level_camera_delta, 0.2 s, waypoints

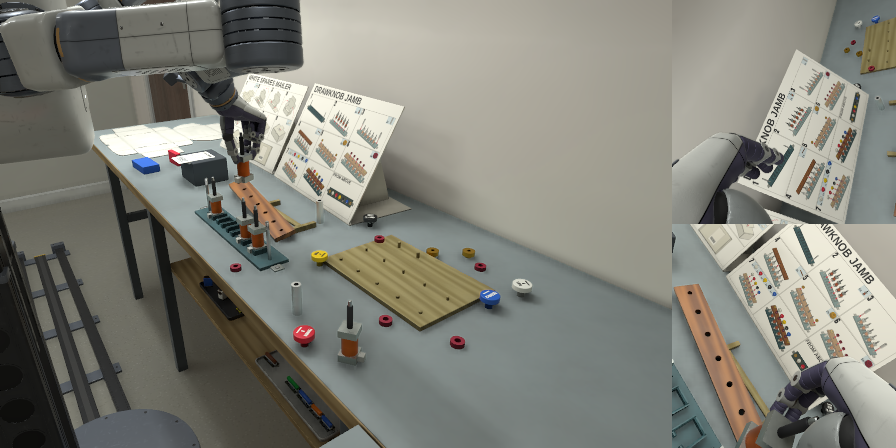R -203 298 1002, 0 100 -1, 50 1 87, 25, tips 15 28 124, 24 68 125, 7 68 125, -10 43 56, -22 41 51. L -298 76 1419, 0 100 0, -97 0 24, 96, tips 15 12 123, 21 -106 124, 4 -106 125, -13 -107 122, -28 -104 102. Base. Camera 509, 0 42 91, 100 1 0

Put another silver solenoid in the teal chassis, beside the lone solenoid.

R466499539500521500485t501515496i499493498m500492497r500500500l501499501 L499500500500500500500 B500500500
